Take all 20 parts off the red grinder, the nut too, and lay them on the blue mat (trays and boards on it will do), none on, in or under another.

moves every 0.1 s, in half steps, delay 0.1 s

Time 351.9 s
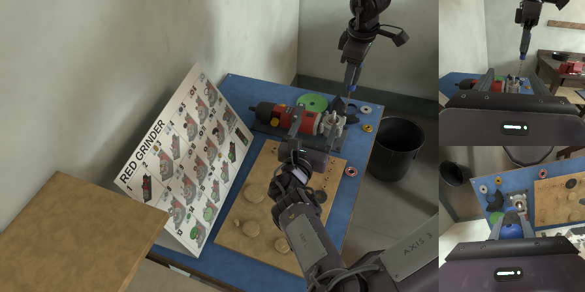C549 R566673446495600504449500414032e625584487 L540678414543500590590500457075e527633286

R501508498500492500500
R501504498500452500500e504496501
R501504498498408500500
R501504498498388500500
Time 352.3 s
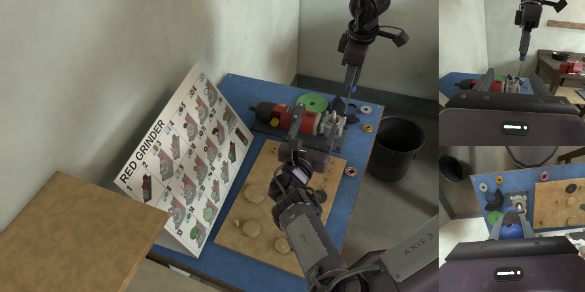C549 R566674446494600502472501404032e626584487 L540678414543500590590500457075e527634286

R503504495498384500500e506500500
R503504495500386500500
R503504495500386500500e498492499
R503504497498384500500
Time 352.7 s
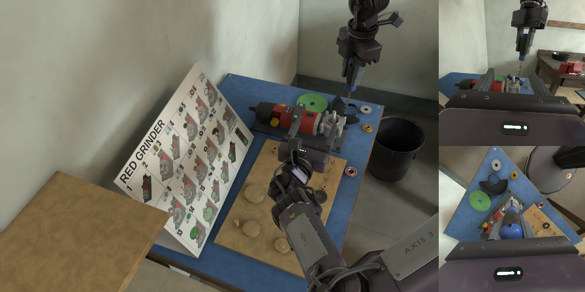C549 R566674445495600497555500416032e627583487 L540678414543500590590500457075e527633287

R503504497498384500500
R503504497500384502500e487490497
R503504497499384502500
R504504499498386500500
